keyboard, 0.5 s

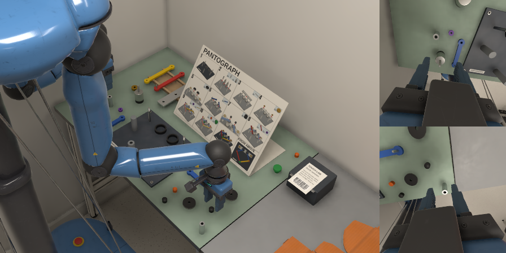R 80 1240 891, -1 100 0, 67 0 -74, 36. L -316 1206 1409, 0 100 0, 67 0 -74, 53. Base. Camera 2146, 0 72 70, 100 0 0

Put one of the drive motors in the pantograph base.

B -44 0 0.0
